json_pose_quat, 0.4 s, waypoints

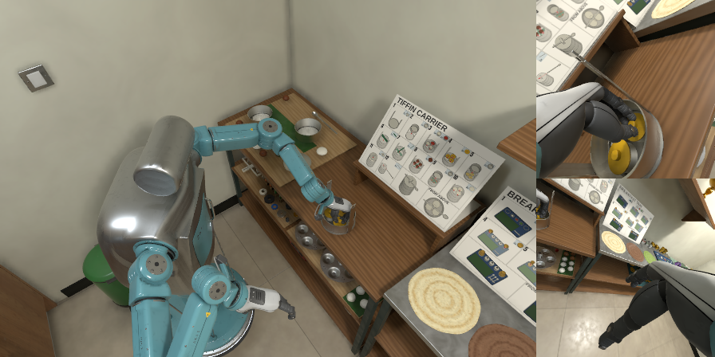R 400 -313 1051, 0 0 -100, 100 0 0, 96, tips 15 -12 123, 21 106 124, 4 106 125. L 639 136 802, 0 0 -100, -98 -18 0, 7, tips 15 -33 125, 24 -55 126, 7 -55 126. Base. Camera 496 -633 1947, -10 65 -75, 99 5 -9
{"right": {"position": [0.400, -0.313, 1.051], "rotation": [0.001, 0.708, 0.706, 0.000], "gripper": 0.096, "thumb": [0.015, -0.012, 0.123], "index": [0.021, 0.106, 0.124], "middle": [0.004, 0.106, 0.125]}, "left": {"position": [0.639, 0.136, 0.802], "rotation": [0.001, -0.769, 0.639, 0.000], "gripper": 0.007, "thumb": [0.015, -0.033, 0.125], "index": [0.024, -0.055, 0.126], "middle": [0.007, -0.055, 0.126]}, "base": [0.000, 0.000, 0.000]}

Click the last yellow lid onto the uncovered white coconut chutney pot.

{"right": {"position": [0.402, -0.313, 1.051], "rotation": [0.000, 0.707, 0.707, 0.000]}, "left": {"position": [0.639, 0.136, 0.801], "rotation": [-0.001, -0.772, 0.636, 0.000], "gripper": 0.014, "thumb": [0.015, -0.029, 0.126], "index": [0.024, -0.059, 0.126], "middle": [0.007, -0.059, 0.126]}}
